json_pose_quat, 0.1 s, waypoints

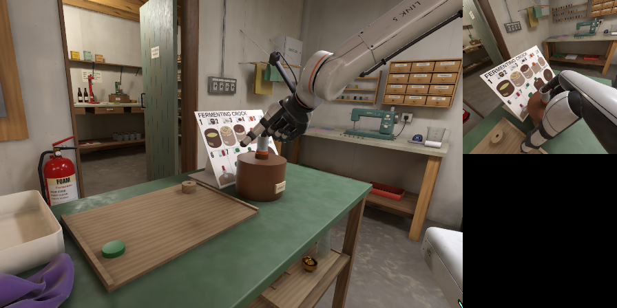R 621 -175 211, 69 -5 -72, -8 -100 0, 99, tips 21 -15 175, 22 149 176, 9 62 105, -14 57 93, -30 55 84. Camera 418 526 341, 36 -90 -25, -92 -38 5
{"arm": {"position": [0.621, -0.175, 0.211], "rotation": [0.014, 0.928, -0.035, 0.371], "gripper": 0.099, "thumb": [0.021, -0.015, 0.175], "index": [0.022, 0.149, 0.176], "middle": [0.009, 0.062, 0.105], "ring": [-0.014, 0.057, 0.093], "little": [-0.030, 0.055, 0.084]}}

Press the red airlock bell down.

{"arm": {"position": [0.621, -0.175, 0.212], "rotation": [0.012, 0.928, -0.036, 0.370], "index": [0.021, 0.148, 0.176]}}
